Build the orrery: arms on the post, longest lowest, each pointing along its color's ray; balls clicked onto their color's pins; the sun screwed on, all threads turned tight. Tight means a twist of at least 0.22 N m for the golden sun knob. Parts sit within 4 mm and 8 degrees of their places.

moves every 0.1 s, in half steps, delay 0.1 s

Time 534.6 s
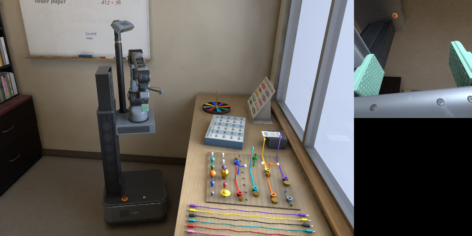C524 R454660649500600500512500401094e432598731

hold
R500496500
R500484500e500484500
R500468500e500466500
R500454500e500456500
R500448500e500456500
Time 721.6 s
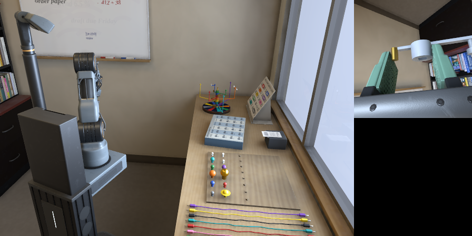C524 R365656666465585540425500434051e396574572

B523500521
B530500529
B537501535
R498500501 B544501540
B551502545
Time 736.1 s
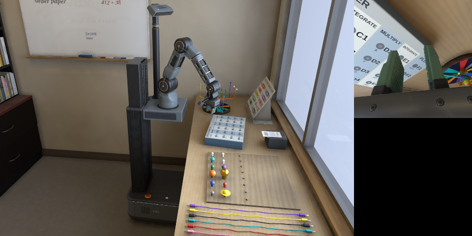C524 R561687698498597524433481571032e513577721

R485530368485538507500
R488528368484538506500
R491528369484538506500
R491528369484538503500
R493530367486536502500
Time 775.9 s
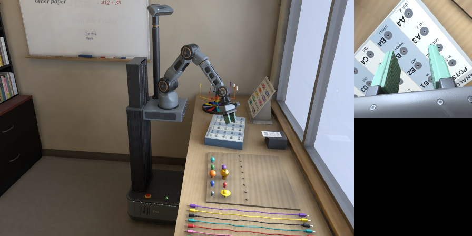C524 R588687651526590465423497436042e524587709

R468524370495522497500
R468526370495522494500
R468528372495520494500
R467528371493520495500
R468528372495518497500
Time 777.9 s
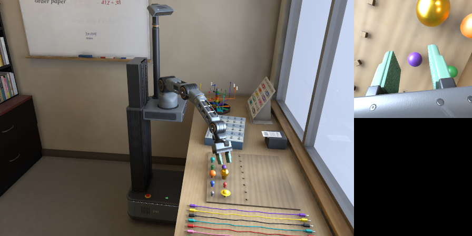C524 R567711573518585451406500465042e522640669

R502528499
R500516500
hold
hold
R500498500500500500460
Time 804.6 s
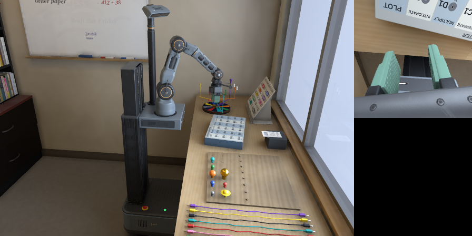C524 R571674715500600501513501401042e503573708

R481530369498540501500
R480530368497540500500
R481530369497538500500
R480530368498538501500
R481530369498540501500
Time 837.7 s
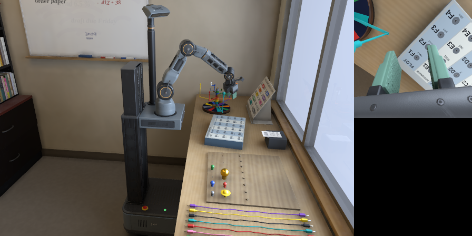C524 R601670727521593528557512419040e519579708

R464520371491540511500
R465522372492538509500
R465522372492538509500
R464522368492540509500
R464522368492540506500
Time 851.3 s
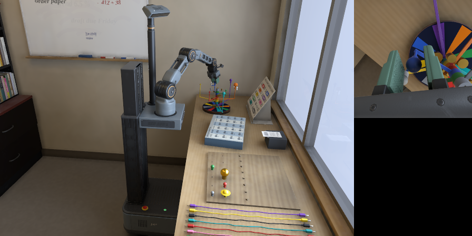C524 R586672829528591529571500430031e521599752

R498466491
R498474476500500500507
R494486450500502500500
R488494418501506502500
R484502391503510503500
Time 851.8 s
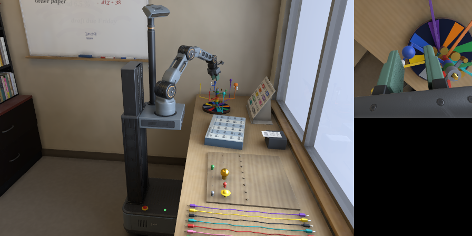C524 R585665824528591529571500430031e519593747

R483508378504516507500
R482512374503522510500
R481516369503530513500
R481518369506538516500
R481518369507544518500
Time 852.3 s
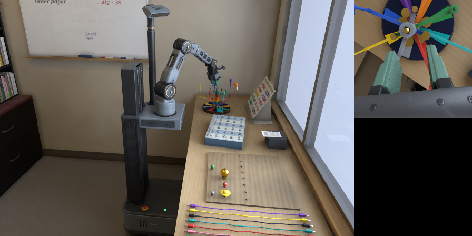C524 R581667792527592527557507418038e511580729

R481520366508550519500
R481522369508554519500
R483522368507556520500
R483522368506554519500
R481522369506554519500
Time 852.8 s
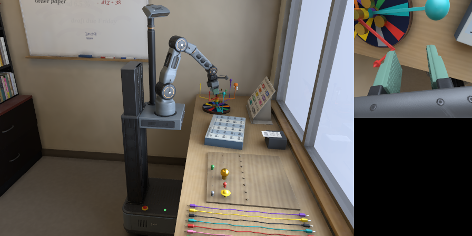C524 R576672757523595523514521403038e503574715

R481522369506554519500
R482522371504556517500
R482522371503556516500
R483524368503556516500
R484524367503556516500
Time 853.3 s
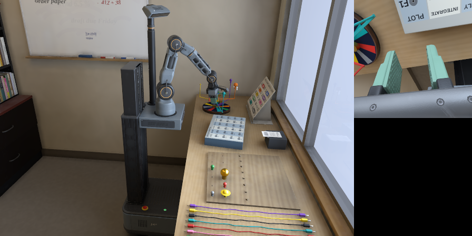C524 R571678722518597518462524410038e499572707

R484524370503556516500
R483524368502556514500
R483524365499558514500
R484524367499556514500
R484524370500556513500
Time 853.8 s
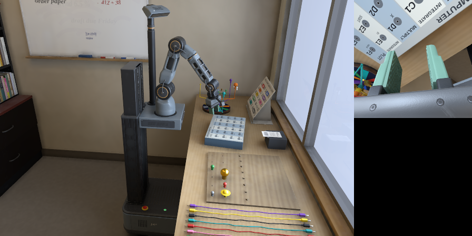C524 R566684687513598513420518442038e503573698

R483524368499556511500
R483524368498558513500
R483524368498558513500
R485526368498556510500
R484526367496556508500
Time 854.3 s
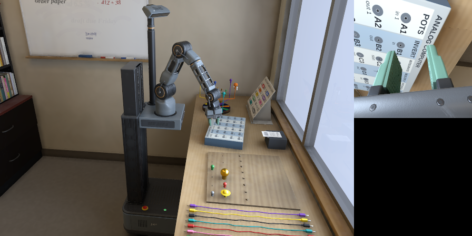C524 R561690653507599508401508490038e511579684

R483526368495556510500
R483526368495556510500
R484528367495554507500
R483530365495548507500
R483530368497540505500
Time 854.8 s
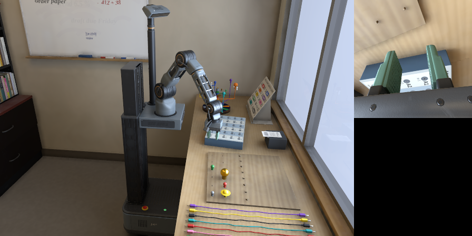C524 R556697618503600503408501539038e515590665

R483532368495532504500
R483536368497524503500
R486536381497516503500
R488536400497510500500
R493532430497504500500
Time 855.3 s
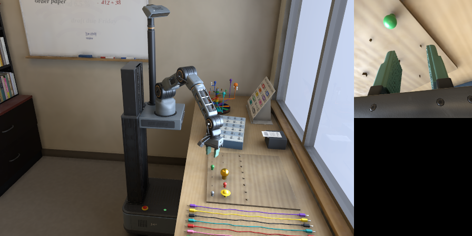C524 R552706585500600501422499562038e516609646

R495530460
R499524483
R500514494
hold
hold
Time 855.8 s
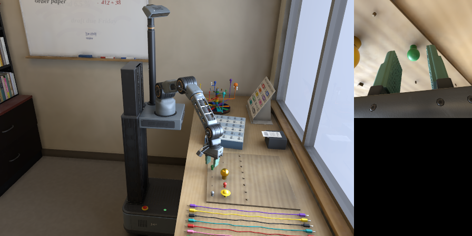C524 R550713574500600500423500564038e516620640

hold
R500516500
R500530500
R500536500
R500528500
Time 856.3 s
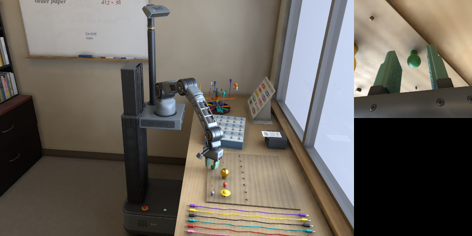C524 R550717574500600500423500564038e517622639

R500516500
hold
R500500500
R500500500500500500462
hold
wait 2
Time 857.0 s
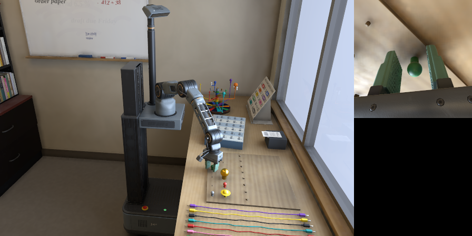C524 R550720574500600500423500564036e517625638

hold
hold
hold
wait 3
R501486502
R504470507
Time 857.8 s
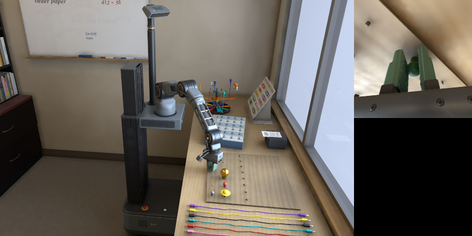C524 R550720574500600500423500564018e517625638

R510458528
R520454554
R530450582500496500500
R538450604500490500500
R544454617501484502500
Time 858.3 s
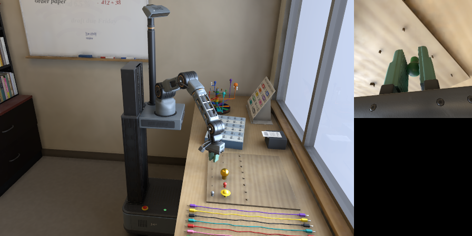C524 R554710585500600499422500563018e518611646

R544458620501480502500
R545460622503476500500
R547462623502470499500
R547464623502468499500
R547464623500466500500
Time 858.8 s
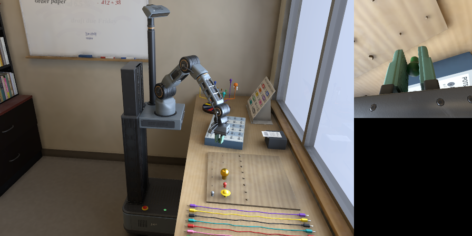C524 R566698617500600499411500546018e521594664

R544466623501466502500
R544466623501466502500
R542466624503466500500
R541466625503466500500
R539466627502466499500
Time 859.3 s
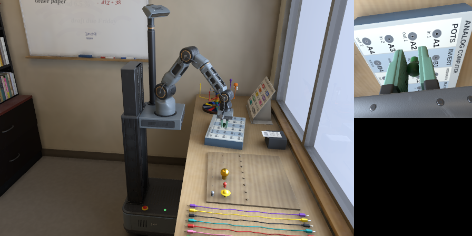C524 R577689650500600499401500517018e521584683

R539464627500466500500
R536464626501468502500
R535464628503466500500
R532466628502466499500
R530464629500466500500
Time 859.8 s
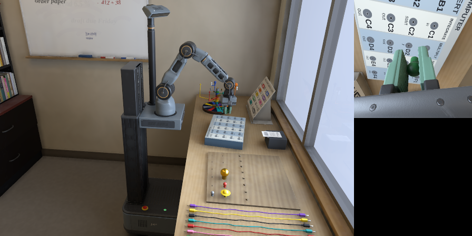C524 R587679683500600500401500487018e519580697

R529466627500466500500
R528466626503466500500
R526464630503466500500
R523466630501468502500
R522466631500468500500
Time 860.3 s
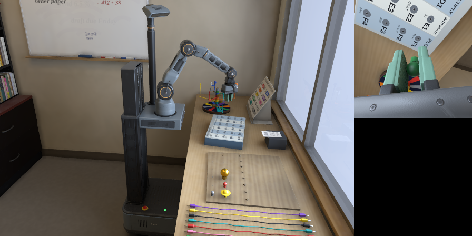C524 R594670717500600500410500457018e519579709

R520466629500466500500
R520468629502468499500
R520472632503470500500
R520478632501474502500
R519484631500478500500
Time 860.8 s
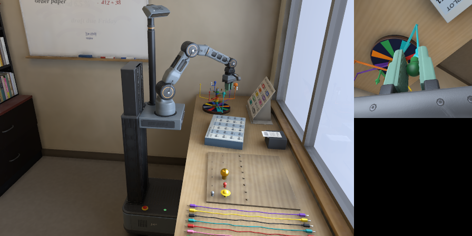C524 R599661752500600500426500433018e524584722

R519496631502484499500
R518512624502490499500
R515534598500494500500
R510548568
R507550536
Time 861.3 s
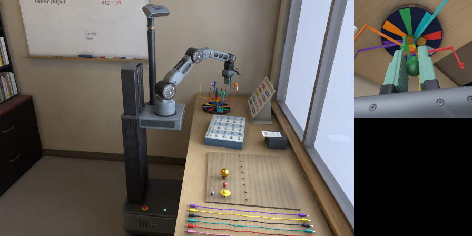C524 R603663784500600499436499423018e533598738

R503542513
R503526500
R500512497
hold
hold
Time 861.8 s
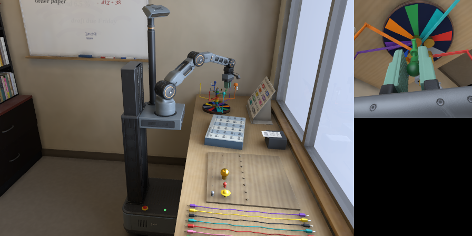C524 R604672789500600499436500423018e536604742

R500500500
hold
R500500500502500499500
R500500500505500493500
R498498501505500488500
hold
R498500501
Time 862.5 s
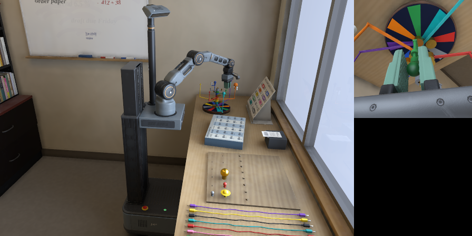C524 R604672789505600502436504423018e534601741

hold
hold
hold
hold
R502504499
R502508499
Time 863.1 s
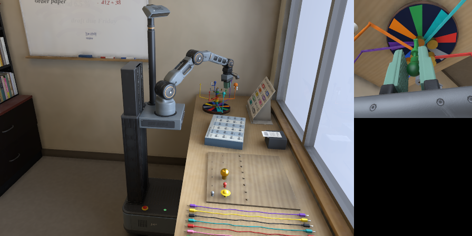C524 R603672790506600502436505423018e533601741

R502510499
R502510499
R500512500
R500512500501500502500
R502516499505500506500
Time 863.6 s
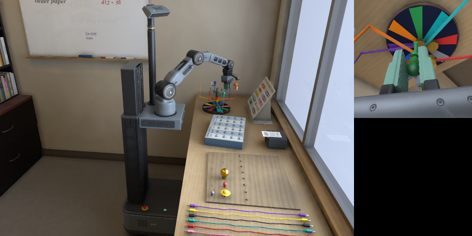C524 R604674789506600502436505423018e534601741

R503520497510500512500
R503524497510500512500
R502530499508500509500
R500528500
hold
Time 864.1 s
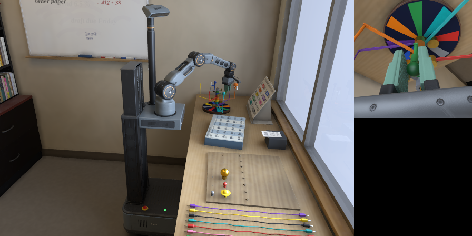C524 R604677789498600510436506424018e537604740

R498514501496500498500
R498502501492500494500
R497492503488500489500
R497486503487500488500
R496486501492500491500
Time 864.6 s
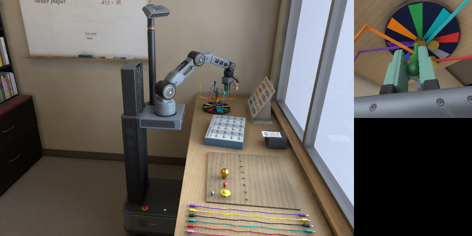C524 R604676789502600506436506424018e535603740

R497490500
R500494500
hold
hold
hold
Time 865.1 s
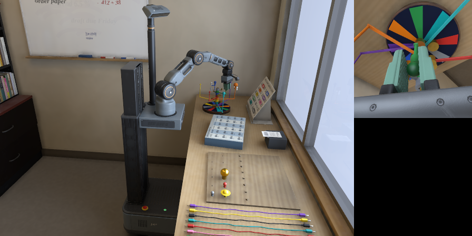C524 R604675790506600503436506423018e534601741

R500500500500500500511
hold
hold
hold
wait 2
R499490498
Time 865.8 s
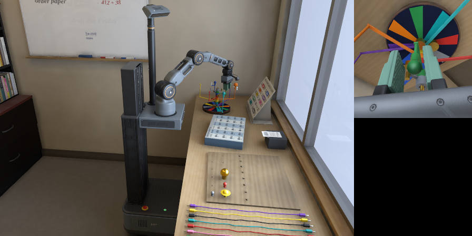C524 R604675790506600502436506423029e534601741

R499474498
R499462496
R500458487
R499462464
R496468433500502500500
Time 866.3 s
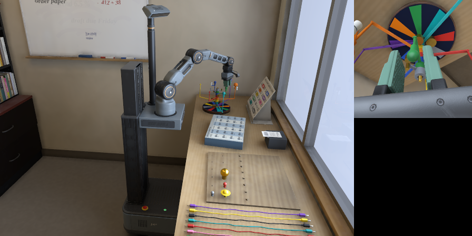C524 R603667788506600503436506423029e532599739

R493474401498504501500
R491482382500508503500
R491488372500510503500
R490492367498510504500
R490496367498510504500
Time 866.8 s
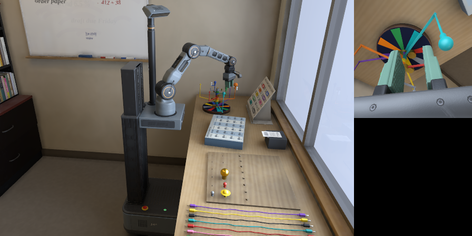C524 R602661759505600502432505427029e526587726

R491500369498512504500
R490500364498512504500
R490500367498510504500
R491500366497510503500
R491500369497512503500
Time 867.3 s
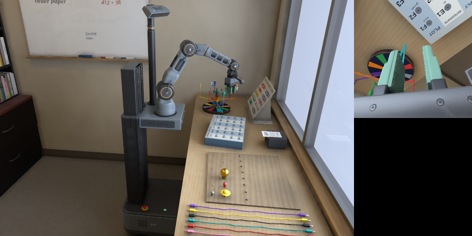C524 R599661723502600501424502434029e520580712

R492502376497510503500
R494502387498506501500
R495504407498504501500
R497504434
R497504463
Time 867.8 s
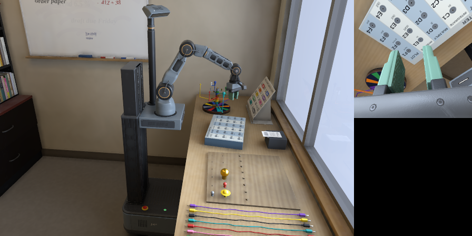C524 R597661694500600500420500440029e518579702

R500502487
R500500497
hold
hold
B499500503
B494500511
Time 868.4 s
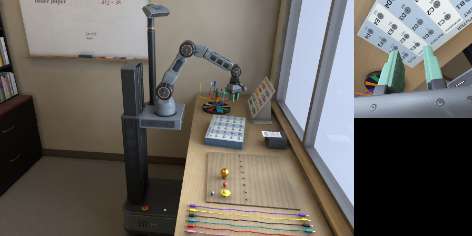C524 R597662691500600500420500440029e519579700

B488500524
R497500503 B481499538
B476499549
R500500503 B470498558
R498498501 B466498565
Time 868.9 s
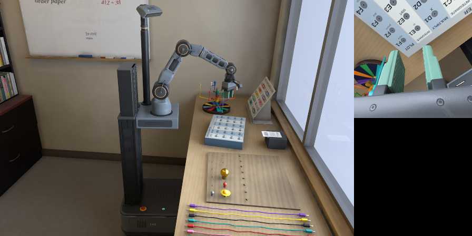C524 R589662707500600500428500430029e512579706

B463498572
B461497575
R500500500 B460497577
B460497578
B462497573
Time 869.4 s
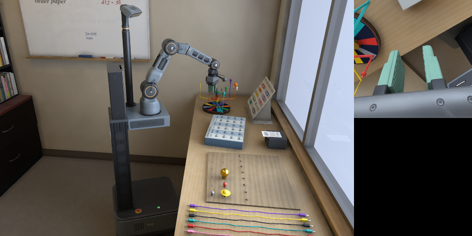C524 R564662741500600500450500413029e490579718

B463497571
B467498563
R502500499 B471498555
B476499546
R502500499 B482499534
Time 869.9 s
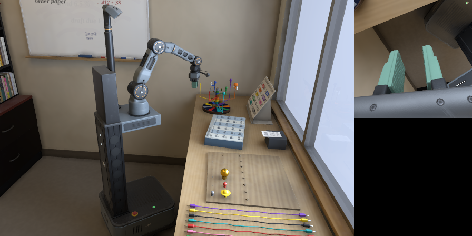C524 R535662763500600500472500404029e468579723

B487499523
R502500499 B494499511
R503500497 B497499499
B496500486
B492500472
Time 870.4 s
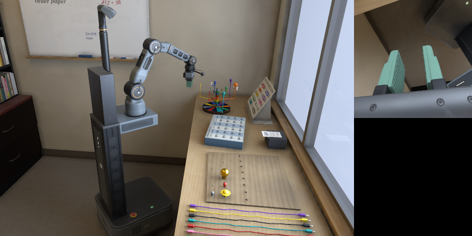C524 R528662765500600500477500403029e461579723

R499500498 B489500459
B485500449
R502500499 B482500440
B479501431
R500498497 B478501423
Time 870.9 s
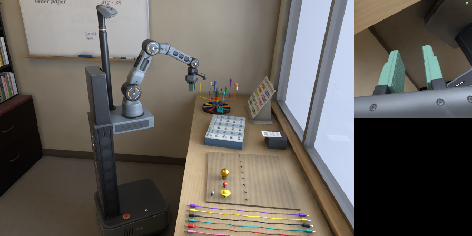C524 R531662742500600500461500408029e459579713

B476502418
B476502416
B476502417
R500500500 B477502421
B478502425
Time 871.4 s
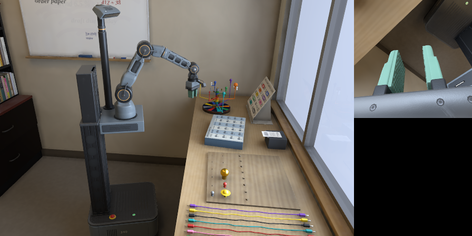C524 R529662702500600500436500423029e451579696

B479502431
B481501439
R500500503 B485501450
B488501462
B492501474
